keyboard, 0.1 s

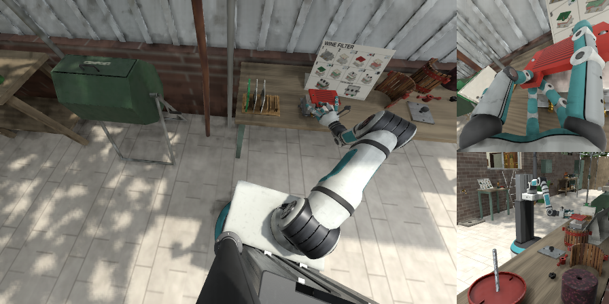R 555 715 661, -25 4 97, 9 100 -2, 7, tips 0 -13 146, 94 -30 144, 5 9 145, -7 8 145, -89 -29 145. Base. Camera 825, 0 90 43, 100 0 0

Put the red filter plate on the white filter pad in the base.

> z12 thumb -1 0 0 ring -1 1 1
